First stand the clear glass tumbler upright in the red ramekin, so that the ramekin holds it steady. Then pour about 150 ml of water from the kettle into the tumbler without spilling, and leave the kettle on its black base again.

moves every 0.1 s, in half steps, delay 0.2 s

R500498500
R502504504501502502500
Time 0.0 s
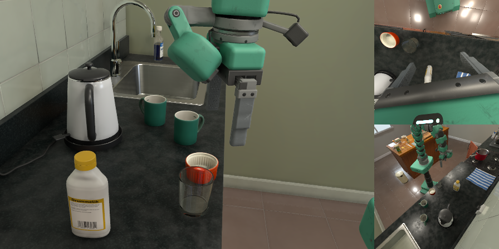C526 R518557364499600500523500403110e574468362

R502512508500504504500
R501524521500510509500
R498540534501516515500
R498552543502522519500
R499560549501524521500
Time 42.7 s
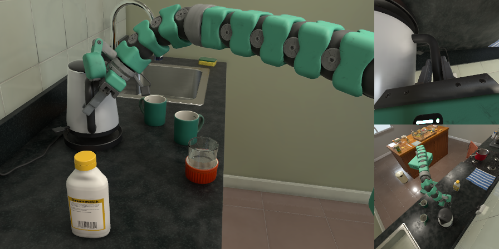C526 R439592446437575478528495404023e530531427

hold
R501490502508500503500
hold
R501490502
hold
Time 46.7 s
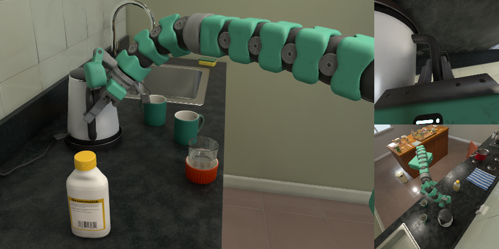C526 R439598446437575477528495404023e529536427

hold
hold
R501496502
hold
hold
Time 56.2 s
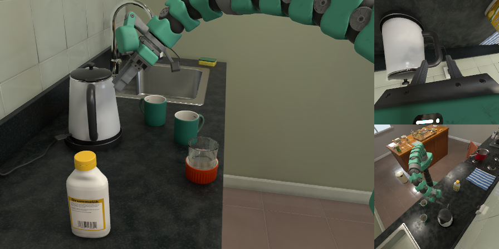C526 R458577453438574475528492404045e543512432

hold
hold
hold
hold
hold
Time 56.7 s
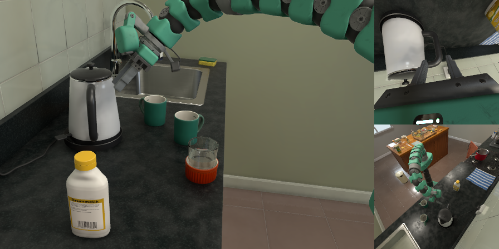C526 R458577453438574475528492404045e543512432

hold
hold
hold
hold
hold
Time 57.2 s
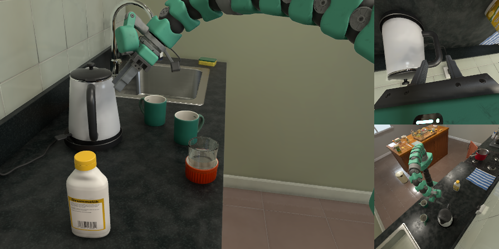C526 R458577453438574475528492404045e543512432

done
